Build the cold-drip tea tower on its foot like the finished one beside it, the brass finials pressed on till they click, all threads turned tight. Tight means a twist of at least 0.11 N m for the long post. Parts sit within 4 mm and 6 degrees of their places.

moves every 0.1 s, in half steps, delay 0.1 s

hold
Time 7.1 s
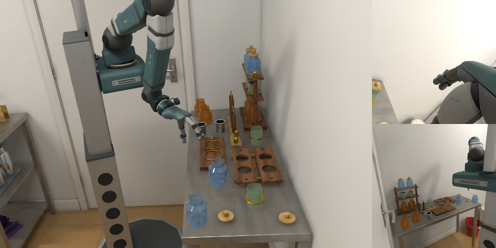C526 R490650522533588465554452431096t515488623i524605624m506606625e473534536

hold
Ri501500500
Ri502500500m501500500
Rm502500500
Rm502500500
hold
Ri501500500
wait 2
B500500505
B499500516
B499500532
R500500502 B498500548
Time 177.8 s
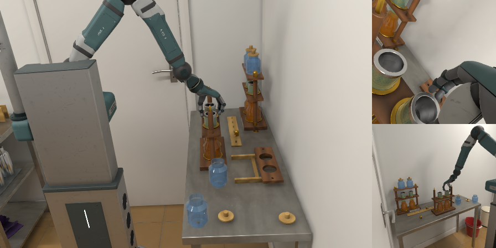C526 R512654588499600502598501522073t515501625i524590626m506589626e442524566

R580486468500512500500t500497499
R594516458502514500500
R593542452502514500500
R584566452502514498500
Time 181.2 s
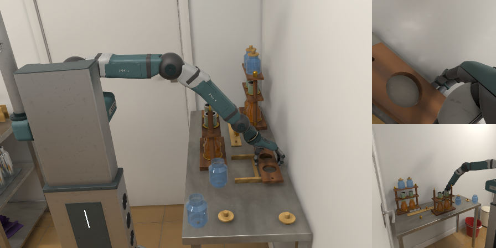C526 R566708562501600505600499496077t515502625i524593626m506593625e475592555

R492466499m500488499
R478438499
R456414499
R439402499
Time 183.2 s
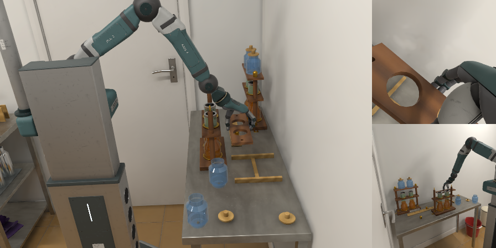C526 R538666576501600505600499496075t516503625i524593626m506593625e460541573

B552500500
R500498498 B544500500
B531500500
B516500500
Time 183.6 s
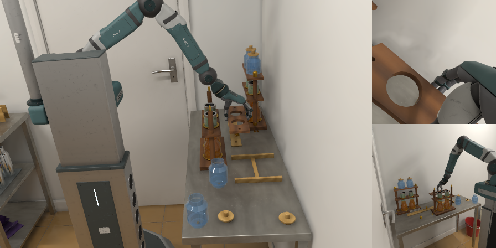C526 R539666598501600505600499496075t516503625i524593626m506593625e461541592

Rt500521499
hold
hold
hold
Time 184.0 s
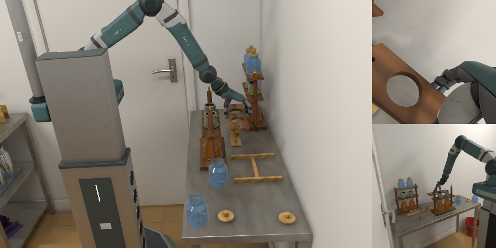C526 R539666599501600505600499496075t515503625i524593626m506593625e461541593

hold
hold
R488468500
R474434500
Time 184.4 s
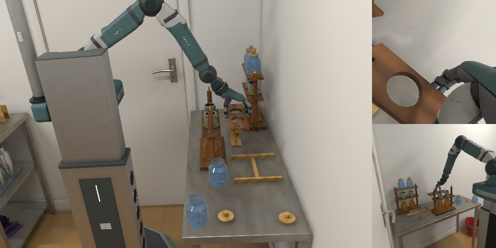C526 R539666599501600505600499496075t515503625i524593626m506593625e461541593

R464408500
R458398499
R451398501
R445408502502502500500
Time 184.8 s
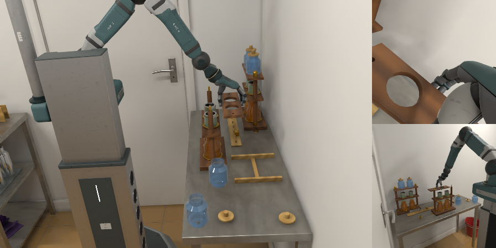C526 R531646599502600505600498496075t515503625i524593626m506593625e444523592

R433436504
R422466504500498502500
R428490505500498502500
R444504506
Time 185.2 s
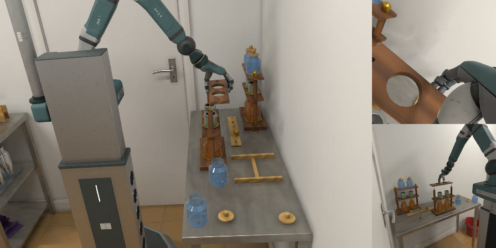C526 R516634600502600506600498496075t515503625i524593626m506593625e429514592

R469506503
R490502500
hold
hold
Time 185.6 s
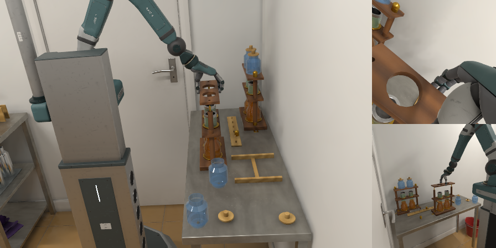C526 R510635600502600506600499496075t515503625i524593626m506593625e428513592

R500506502
R500516502
R502520502
R502520500
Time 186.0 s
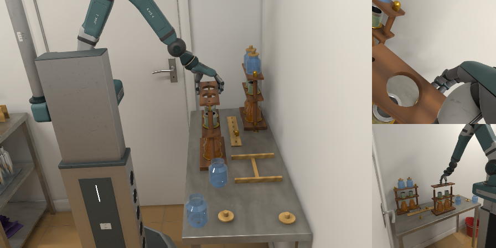C526 R510637600501600506600499496075t515503625i524593626m506593625e429513592

R500522500
R498524500
R500520500
R500516500
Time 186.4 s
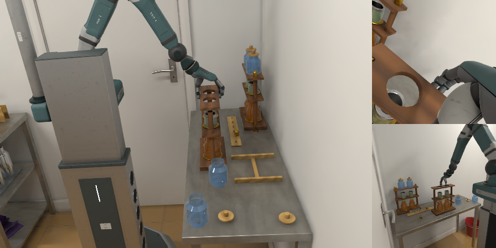C526 R510642600501600506600499496075t515503625i524593626m506593625e434516593

R500508500
hold
hold
Rt500510500i500495500m500494500
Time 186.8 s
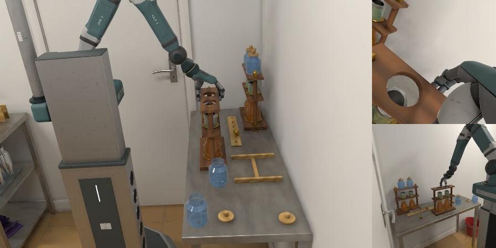C526 R510644600501600506600499496075t515503625i524593626m506593625e435517593

Rt500499500i500499500m500499500
R500498500t500498500i500502500m500502500
R500494502t500497500i500505500m500505500
R500476502t500498500
R500460500t500497500i500501500m500503500
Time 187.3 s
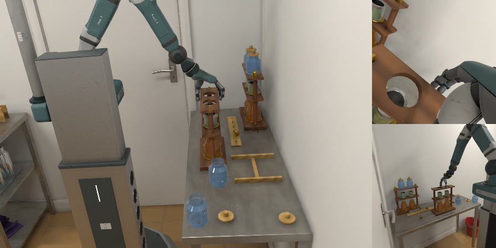C526 R511642601501600506600499496083t515499625i524598626m506597625e433516593

R498468500t500497500
Ri500500499
Ri500501500
Rt500499500
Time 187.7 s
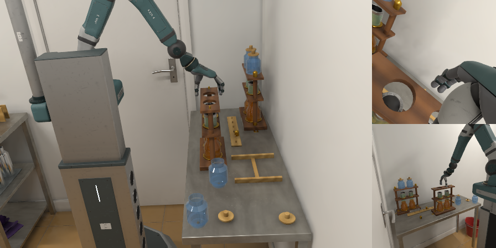C526 R510638601501600506600499496087t515496625i524597625m506598625e430514592

R501498506500500500500t500505500i500494500m500494500
R504492537500492500500t500511500i500489500m500488500
R509486574500482500500t500511500i500490500m500488500
R510488605498474500500t500510500i500489500m500488500
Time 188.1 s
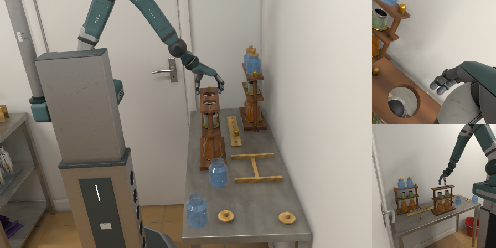C526 R511636608501600506600499503068t515505625i524588626m506587625e430514595

R509492621498470500500t500510500i500489500m500488500
R507502627498470502500t500510500i500490500m500489500
R505516626498470500500t500510500i500495500m500495500
R501544613498474500500t500498500m500499500
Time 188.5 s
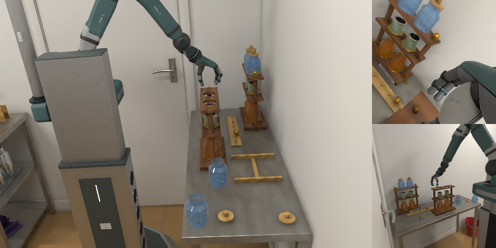C526 R513636630499600504597500522046t515515625i524577626m506575625e431515601

R495574596500478500500t500507499i499493499m500494499
R494598578500482500500t500503500i500496500m500498500
R492610566498484498500t501514498i500493499m500494499
R491616559498486498500t500501500i500501500m500501500
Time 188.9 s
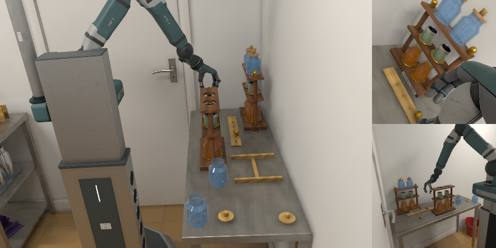C526 R512656650499600502592500539033t516523624i524571625m506571625e445528615

R491618555498486500500i500502500
R493618556498486500500
R497614556500488498500
R499612557500488498500
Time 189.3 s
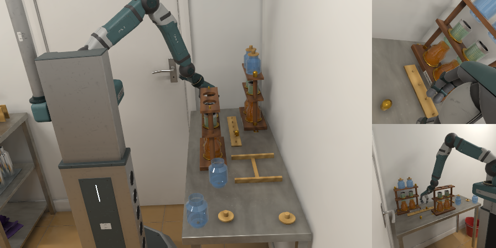C526 R511681662499600500588501548036t515522624i524573625m506572625e456548627

R500608553498488498500t500499500
R501590543500492498500
R501566531500494498500
R500534516
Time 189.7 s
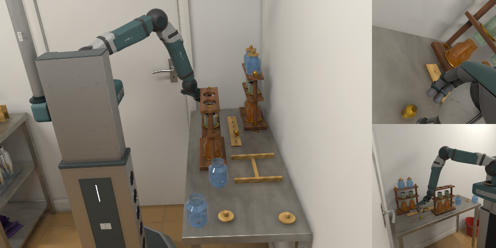C526 R512700672500600500584500554037t515521624i524573625m506572625e461566635

hold
hold
hold
R500522498500502500500
R500542498
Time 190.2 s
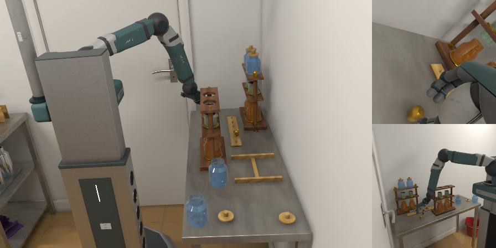C526 R512702672500600500584500554037t515521624i524573625m506572625e461569635

R500542498500502500500
R500528500
R498514500
R498504500500500500500
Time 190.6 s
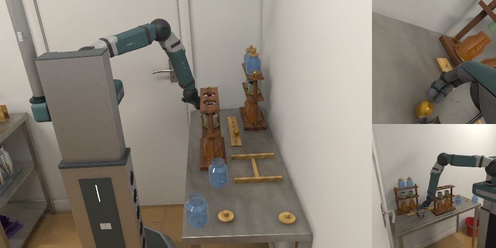C526 R511710672500600500584500554037t515521624i524573625m506572625e462575636

hold
hold
Rt500505500i500495500m500496500
hold
Rt500505500i500495500m500496500
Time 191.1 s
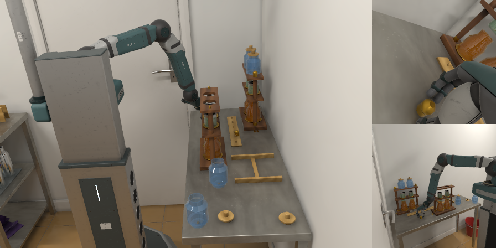C526 R511710672500600500584500554032t515523624i524570625m506570625e462575636

Rt500504500i500495500m500496500
Rt500504500i500495500m500496500
Rt500504500i500495500m500496500
Rt500504500i500495500m500496500
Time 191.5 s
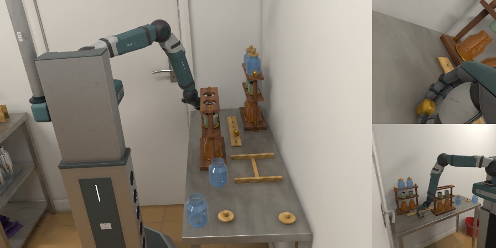C526 R511710672500600500584500554023t515528624i524565625m506566625e462575636

Rt500499500i500500499m500496500
Ri500501500m500496501
Rm500498500
Rt500507498i499496499
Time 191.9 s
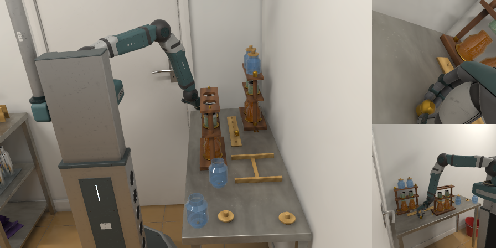C526 R511710672500600500584500554021t515527625i524564626m506561626e462575636

Rt501511498i499493499m500498498
R500490498t500507499i500495499
R501470496t501507499
R500442486500502500500t501508498i499495498m500497498
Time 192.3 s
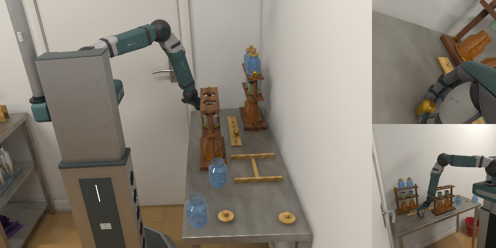C526 R512708672500600500584500554018t515529624i524563626m506561625e462572636

R498414471500506500500t501509498
R498394459500508500500t501511497i499494498m500496499
R499388453500508500500t501512497i499493498
R500386449500508502500t501513496m499495498
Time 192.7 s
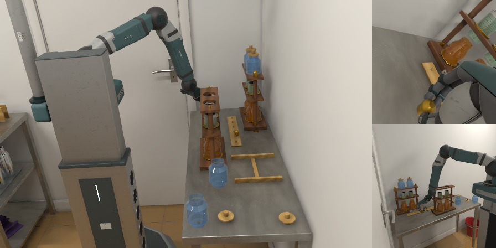C526 R511689665500600501587499550017t515530624i524563625m507561625e458553629

R500386447500510502500
R502386446500510502500t502512497
R502386446498510502500
R502388446498510500500
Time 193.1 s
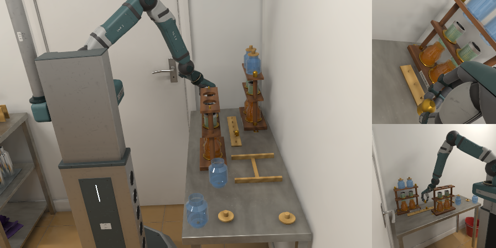C526 R511665654500600501590500543016t515531624i524563625m506560624e448532618

R503388444500510500500
R504394438500512502500
R503402428500514502500
R504424426500516500500i498492498m500497499
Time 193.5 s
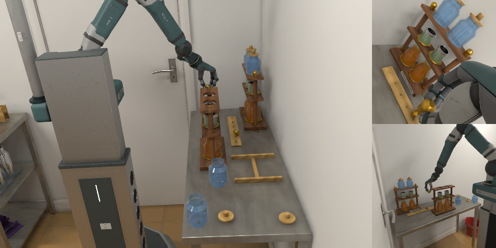C526 R512641642500600500593500536016t515531624i524563625m506560624e434518607

R501456431500514500500
R502480450498510502500
R502492474
hold
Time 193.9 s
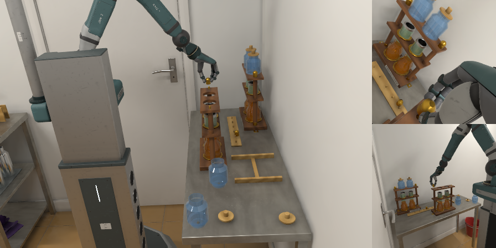C526 R512633629499600500596501527016t515531624i524563626m506561625e429514602

hold
hold
R502508498506510501500
R502514498512518502500
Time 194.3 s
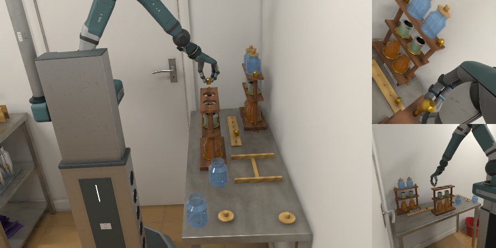C526 R512633629499600502597501524016t515531624i524563626m506561625e430514601

R500518498
R500518498502504498500
R500518500
R500518500
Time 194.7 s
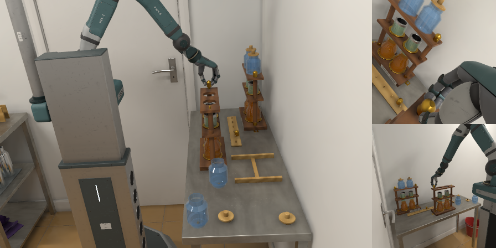C526 R512637629499600506598500519016t515531624i524563626m506561625e432515602

R500510500500500500500
hold
hold
hold
Rt501509498i499493498m500498500
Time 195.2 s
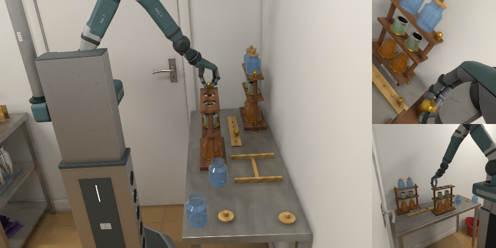C526 R512638629499600506598500519016t515531624i524563626m506561625e433516602

Rt500503499i500498499m500499500
R500498500t500499500i500501500m500501500
R500494500t500497500i500503500m500503500
R500482500t500495500i500505500m500505500
R500470502498496500500t500492500i499508500m500509500
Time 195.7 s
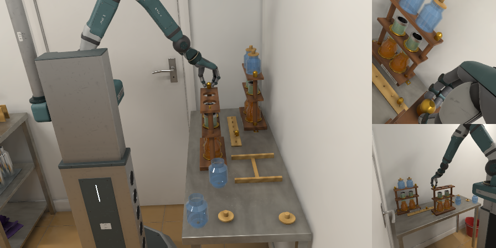C526 R512637629499600506598500519023t515527624i524566626m506564625e432516602

R500468502496494499500t500495500i500506500
R498478502494492499500i500503500m501505500
R500488502494490499500
R500496502494490499500i500499500
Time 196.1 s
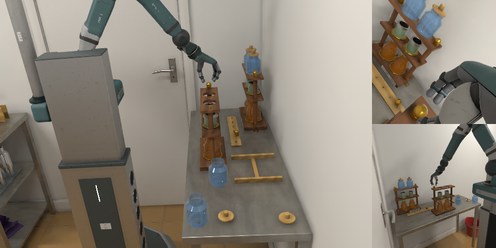C526 R512632629500600502597500525034t514522624i524572626m506571625e428514601

hold
R500500500
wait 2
R500502500t501505500i500494500m500496500
R500504500
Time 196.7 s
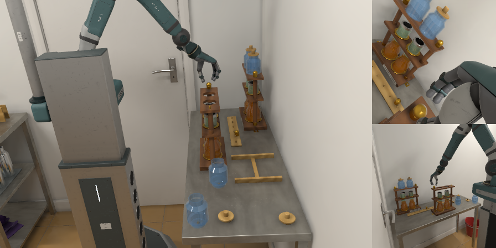C526 R512632629500600500596500527032t515523624i524570626m507571625e428514601

R500504498498498500500t500505500i500494500m500496500
Rt500504500i500494500m500496500
R500502500500500500500t500504500i500494500m500496500
Rt500504500i500494499m500496500
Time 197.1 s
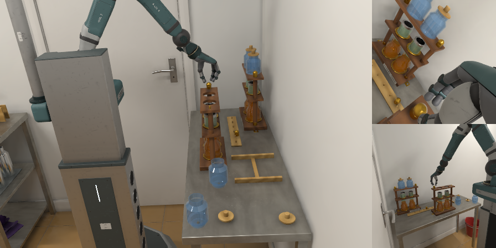C526 R512632629500600500596500528021t515528624i524563626m507566625e429514601

R500504500t500504500i500495499m500495500
R500504500t500504500m500495500
R500506500t500504500i500498500m500495500
R500508500t500504500m500496500
